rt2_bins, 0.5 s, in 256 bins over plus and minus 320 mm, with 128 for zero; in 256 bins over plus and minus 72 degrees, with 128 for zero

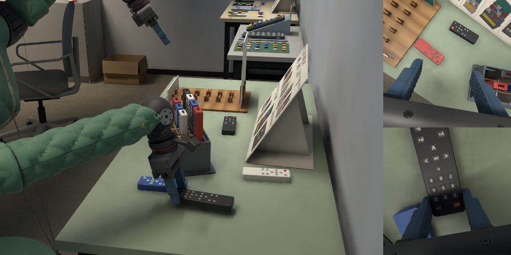R 786 -333 27, 25 -3 -97, -18 -98 -2, 42. L 668 150 305, 52 19 -83, 32 -95 -1, 68. Base. Camera 937 -1290 617, -11 91 -39, 99 12 0

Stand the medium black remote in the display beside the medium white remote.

0 127 137 151 165 137 92 180 128 128 128 128 128 128 98 128 128 128
